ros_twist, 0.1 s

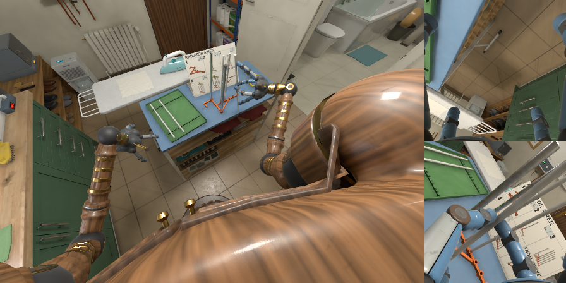R 668 -457 262, 69 70 -19, 71 -70 2, 2, tips 0 -11 177, 140 0 162, 0 11 177, -140 0 162. L 640 210 100, 38 -7 -92, -92 2 -38, 195, tips 0 110 179, 110 0 179, 0 -110 179, -110 0 179. Base. Camera 94 -28 855, 43 -20 -88, -42 -91 0

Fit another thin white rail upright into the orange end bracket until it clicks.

right_twist: {linear: {x: 0.192, y: -0.139, z: -0.035}, angular: {x: 0.24, y: -0.24, z: 0.04}}
right_gripper: {position: 0.000}
right_thumb: {thumb_x: 0.000, thumb_y: 0.000, thumb_z: 0.000}
right_index: {index_x: 0.000, index_y: 0.000, index_z: 0.000}
right_middle: {middle_x: 0.000, middle_y: 0.000, middle_z: 0.000}
right_ring: {ring_x: 0.000, ring_y: 0.000, ring_z: 0.000}
left_twist: {linear: {x: 0.000, y: 0.000, z: 0.000}, angular: {x: 0.00, y: 0.00, z: 0.00}}
left_gripper: {position: 0.195}
left_thumb: {thumb_x: 0.000, thumb_y: 0.000, thumb_z: 0.000}
left_index: {index_x: 0.000, index_y: 0.000, index_z: 0.000}
left_middle: {middle_x: 0.000, middle_y: 0.000, middle_z: 0.000}
left_ring: {ring_x: 0.000, ring_y: 0.000, ring_z: 0.000}
cmd_vel: {linear: {x: 0.000, y: 0.000}, angular: {z: 0.00}}
